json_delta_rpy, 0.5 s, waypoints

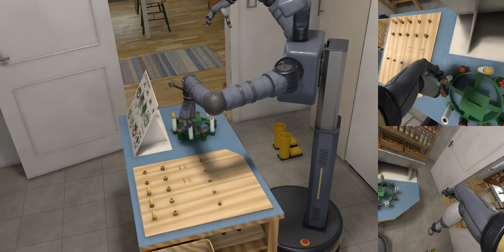R 481 -166 481, 0 0 -100, 100 0 0, 96, tips 15 -12 123, 21 106 124, 4 106 125, -13 107 122, -28 104 102. L 523 227 123, -6 -43 -90, -14 -89 43, 13, tips 16 -33 124, 24 -60 126, 6 -61 126, -10 -40 62, -21 -40 55. Base. Camera -154 1746 1161, 35 -77 -54, -93 -36 -8

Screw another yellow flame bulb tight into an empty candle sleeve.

{"right": {"position": {"x": 0.0, "y": -0.2, "z": -0.1}}, "left": {"position": {"x": 2.4, "y": -0.7, "z": -0.5}, "rotation": {"roll": -0.1, "pitch": 0.2, "yaw": -63.2}, "grip": 0.00, "thumb": {"thumb_x": -1.1, "thumb_y": -10.9, "thumb_z": -3.9}, "index": {"index_x": -1.1, "index_y": 6.3, "index_z": -2.0}, "middle": {"middle_x": 0.2, "middle_y": 6.4, "middle_z": -2.3}, "ring": {"ring_x": 0.1, "ring_y": -1.0, "ring_z": -3.9}, "little": {"little_x": -0.3, "little_y": -1.1, "little_z": -4.0}}, "base": {"forward": -0.2, "left": 0.0, "turn_left": 0.0}}
